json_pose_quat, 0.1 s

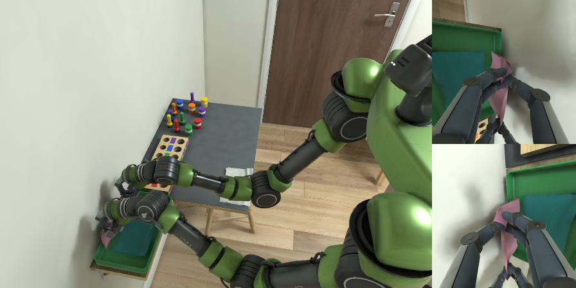R 768 -95 131, 51 0 -86, -86 1 -51, 0, tips 0 -6 146, 12 5 147, -12 4 147. L 769 45 131, 51 0 -86, 86 -1 51, 0, tips 0 8 145, 12 -4 147, -12 -3 146. Base. Camera 318 540 1045, 13 -71 -69, -98 -18 0
{"right": {"position": [0.768, -0.095, 0.131], "rotation": [0.185, -0.680, 0.685, -0.185], "gripper": 0.000, "thumb": [0.000, -0.006, 0.146], "index": [0.012, 0.005, 0.147], "middle": [-0.012, 0.004, 0.147]}, "left": {"position": [0.769, 0.045, 0.131], "rotation": [0.185, 0.685, 0.680, 0.186], "gripper": 0.000, "thumb": [0.000, 0.008, 0.145], "index": [0.012, -0.004, 0.147], "middle": [-0.012, -0.003, 0.146]}, "base": [0.000, 0.000, 0.000]}

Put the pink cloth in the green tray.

{"right": {"position": [0.769, -0.095, 0.124], "rotation": [0.183, -0.680, 0.686, -0.183], "thumb": [0.000, 0.026, 0.125], "index": [0.012, -0.021, 0.132], "middle": [-0.012, -0.020, 0.133]}, "left": {"position": [0.769, 0.046, 0.123], "rotation": [0.184, 0.685, 0.681, 0.182], "thumb": [0.000, -0.022, 0.127], "index": [0.012, 0.022, 0.133], "middle": [-0.012, 0.018, 0.133]}}
